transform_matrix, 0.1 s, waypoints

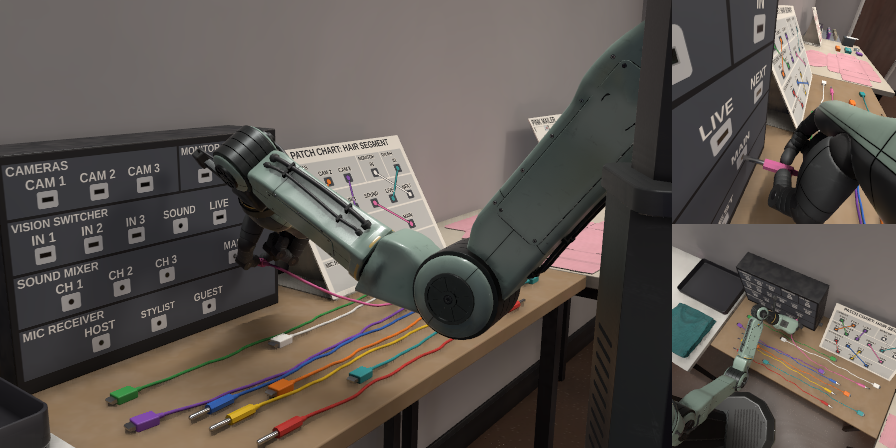R 471 536 884, 24 36 -90, 84 -55 0, 0, tips 23 42 129, 25 68 131, 8 54 75, -13 52 67. Base. Camera -597 243 1205, 96 15 -22, 16 -99 0
matrix: 0.492 0.838 0.237 0.471 0.755 -0.546 0.362 0.536 0.433 0.001 -0.902 0.884; gripper: 0.000; thumb: 0.023 0.042 0.129; index: 0.025 0.068 0.131; middle: 0.008 0.054 0.075; ring: -0.013 0.052 0.067
base: 0.000 0.000 0.000

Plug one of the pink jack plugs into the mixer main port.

matrix: 0.492 0.838 0.238 0.474 0.754 -0.546 0.365 0.543 0.436 0.000 -0.900 0.885; thumb: 0.025 0.048 0.126; index: 0.026 0.062 0.128; middle: 0.008 0.054 0.076
